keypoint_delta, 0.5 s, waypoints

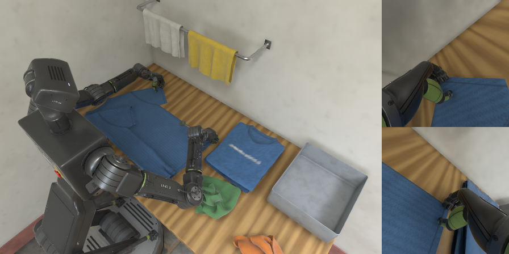R 80 1107 829, 0 100 2, 66 -2 75, 30, tips 15 24 125, 21 70 126, 4 69 125, -13 70 122, -28 72 109. L -205 1107 1258, 1 100 0, -66 1 -75, 30, tips 15 -24 124, 21 -69 125, 4 -70 126, -12 -70 122, -28 -72 109. Base. Camera 1924, 0 76 65, 100 0 0

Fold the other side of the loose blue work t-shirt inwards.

R500505500503499502497499495t499505499i500498500m500500500r500494500l500494500 L499506500503499502497500496t500497500i500502500m500501500r500505500l500505500 B500500500
